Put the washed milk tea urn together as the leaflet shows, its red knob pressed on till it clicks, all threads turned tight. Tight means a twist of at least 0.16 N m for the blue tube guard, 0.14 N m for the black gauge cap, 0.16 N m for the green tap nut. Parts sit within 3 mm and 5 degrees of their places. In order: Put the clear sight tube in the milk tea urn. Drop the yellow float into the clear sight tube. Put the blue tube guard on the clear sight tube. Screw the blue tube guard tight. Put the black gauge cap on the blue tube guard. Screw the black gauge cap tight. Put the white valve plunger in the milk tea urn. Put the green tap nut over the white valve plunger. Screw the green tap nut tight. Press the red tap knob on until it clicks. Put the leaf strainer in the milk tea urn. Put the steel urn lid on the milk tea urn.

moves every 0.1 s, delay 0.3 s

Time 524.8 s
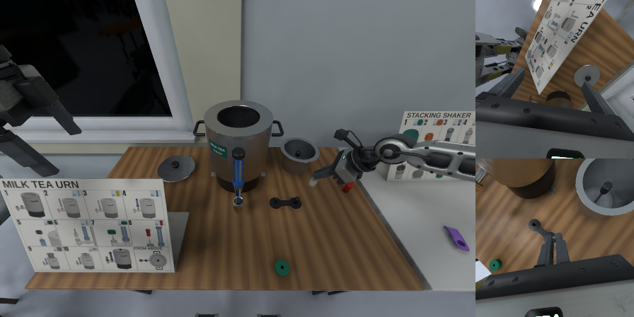C545 R562603334459585533562499579007e625532261 L419552307500600500466500594110e376513251 E500545

R442483480500496500500
R441487479500496500500e474492537
R440491479500496501500
R441495480500497501500
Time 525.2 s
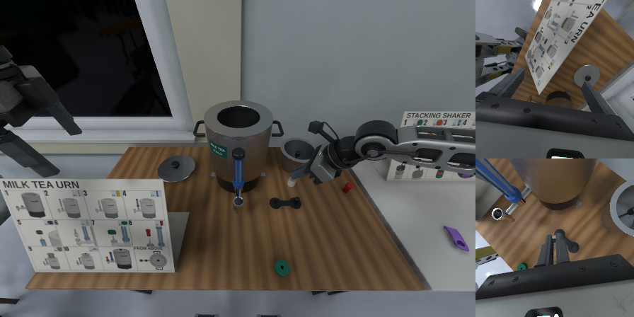C545 R537593325457585530557499582007e619530272 L419552307500600500466500594110e376513251 E500545

R447500482499497500500
R456503485500497500500
R472507490e475505518
R486509495e488504509
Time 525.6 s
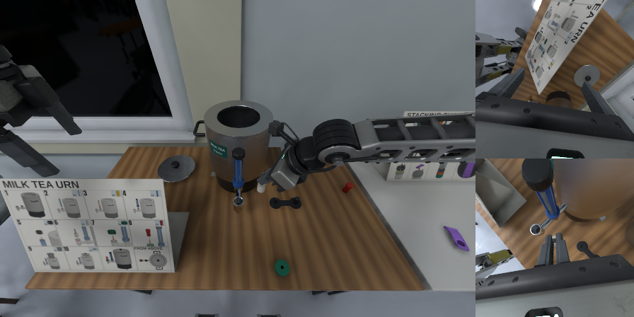C545 R512590316455585528552500585007e604529289 L419552307500600500466500594110e376513251 E500545

R495507498
hold
hold
hold
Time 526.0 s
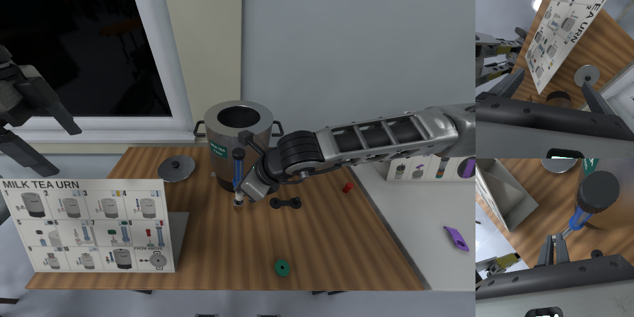C545 R501593312454585527550499586007e596531295 L419552307500600500466500594110e376513251 E500545

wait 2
R500500500499500501500
hold
R501502500
R501505499
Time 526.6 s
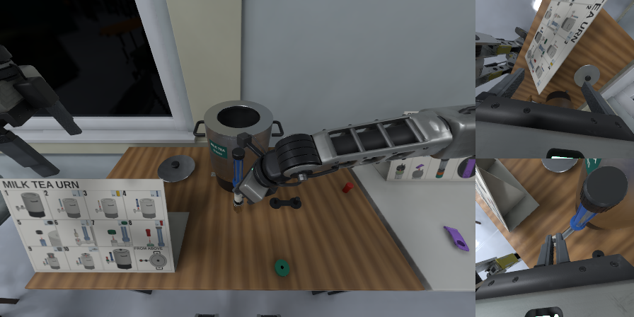C545 R501593312454585527550500586007e596531295 L419552307500600500466500594110e376513251 E500545

R500506499
R500506500
R500506500
R500506500
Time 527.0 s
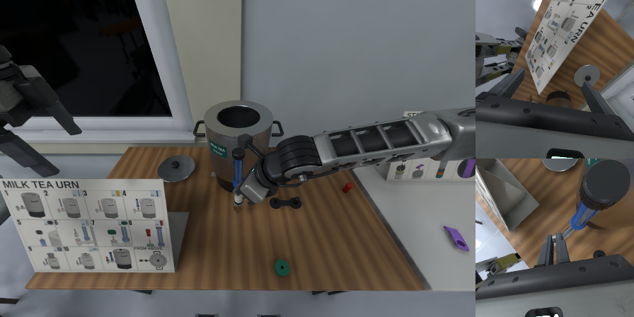C545 R501595312454585526551501586007e597533294 L419552307500600500466500594110e376513251 E500545

R499505500
R499505500
R500506500
R501506500
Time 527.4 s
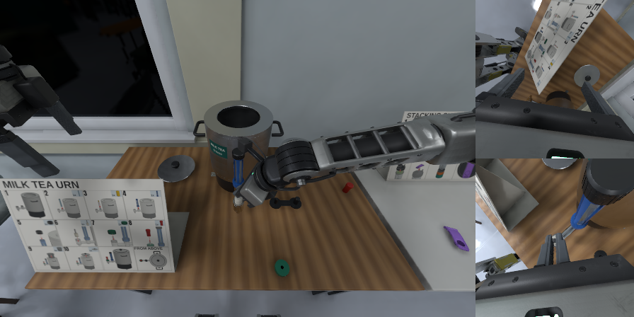C545 R501598312454585526550501586007e596534295 L419552307500600500466500594110e376513251 E500545

R500505500
R500505500
R500506500
R500506500
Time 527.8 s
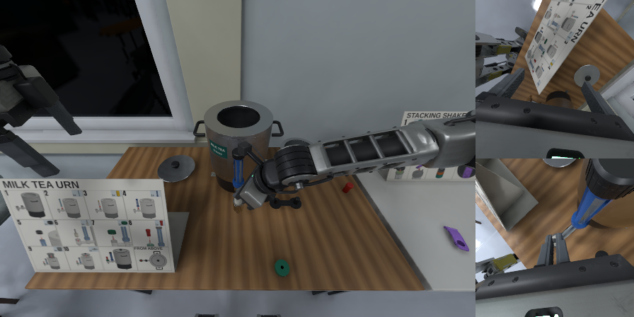C545 R501600312454585526550501586007e596536295 L419552307500600500466500594110e376513251 E500545

R500506500
R500506500
R500505500
R500505500
